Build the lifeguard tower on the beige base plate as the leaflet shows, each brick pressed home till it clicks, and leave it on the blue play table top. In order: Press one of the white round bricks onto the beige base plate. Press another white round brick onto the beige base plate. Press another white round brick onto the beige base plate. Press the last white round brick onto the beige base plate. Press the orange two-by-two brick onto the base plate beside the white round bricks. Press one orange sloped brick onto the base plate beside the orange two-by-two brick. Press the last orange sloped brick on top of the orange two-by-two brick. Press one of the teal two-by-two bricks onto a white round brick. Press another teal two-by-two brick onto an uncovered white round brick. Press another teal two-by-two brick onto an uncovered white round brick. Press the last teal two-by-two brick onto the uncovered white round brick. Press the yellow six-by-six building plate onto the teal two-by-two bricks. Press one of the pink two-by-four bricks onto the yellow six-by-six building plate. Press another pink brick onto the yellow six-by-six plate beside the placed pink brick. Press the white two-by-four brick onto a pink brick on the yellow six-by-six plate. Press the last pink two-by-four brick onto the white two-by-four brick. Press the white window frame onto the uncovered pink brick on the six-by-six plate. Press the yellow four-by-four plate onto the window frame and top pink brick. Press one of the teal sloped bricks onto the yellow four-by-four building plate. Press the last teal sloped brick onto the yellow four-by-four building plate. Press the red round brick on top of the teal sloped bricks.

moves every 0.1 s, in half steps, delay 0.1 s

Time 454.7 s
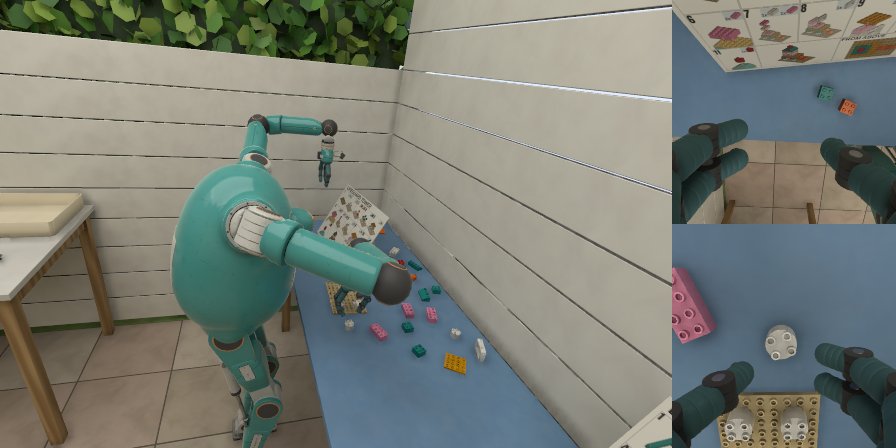C525 R527689484499600501402500480042t500470646i512529647m488529647e537611413 L498624628501600500523499403050t500534646i512467647m488467647e423571630

hold
hold
R502528501
R503552502
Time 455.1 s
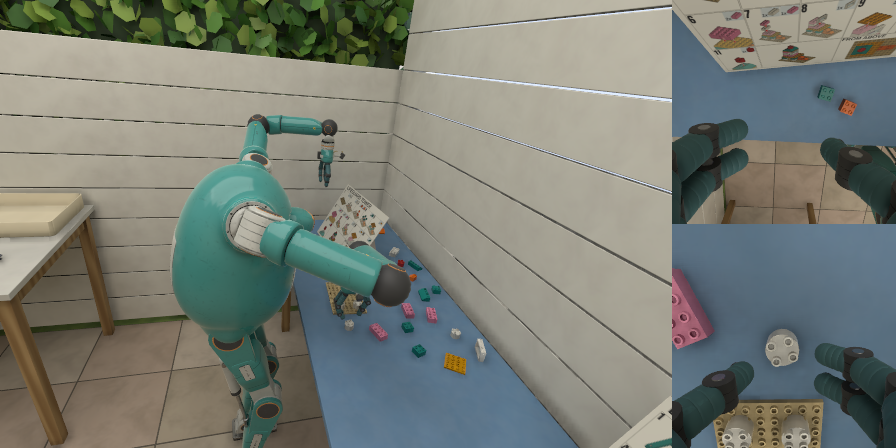C525 R527691484500600500402500480042t500470646i512529647m488529647e537611413 L498624628501600500523499403050t500534646i512467647m488467647e423571630

R502556501
R500544500t500505500i500495500m500496500
R500526500t500508500i500492500m500492500
Rt500505499i500496499m500496499
